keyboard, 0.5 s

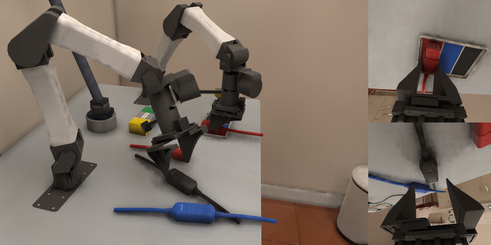R -10 496 674, 38 85 -36, 69 0 73, 75. L 109 529 943, -2 100 0, 31 1 95, 29. Camera 1358, 1 48 88, 100 -2 0

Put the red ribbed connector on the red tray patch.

R> a3 f19 w4 q1 j1 L> d1 s1 z15
